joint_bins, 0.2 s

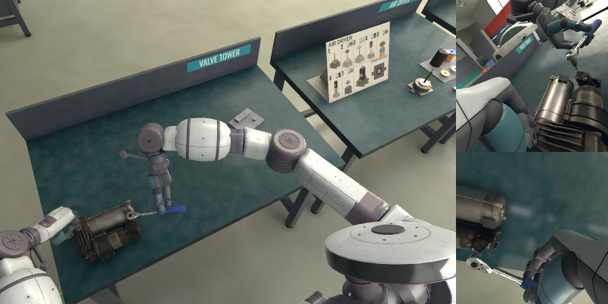R joints 125 -4 -85 52 -61 105 -90, 691 267 135, -87 37 -32, 23 -28 -93, 12, tips 19 40 153, 33 71 154, 10 75 155. L joints 111 69 -70 69 125 -68 -64, 812 538 97, 12 -16 -98, -54 81 -20, 0, tips 30 -55 100, 25 -63 154, 8 -54 93. Torso joints 276. Base. Camera 209 401 1134, 45 -37 -81, -58 -81 5

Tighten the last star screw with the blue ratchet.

126 144 130 160 134 103 168 0 128 128 128 128 128 128 128 128 128 128 128 128 128 128 128 128 0 128 128 128 128 128 128 128 128 128 128 128 128 128
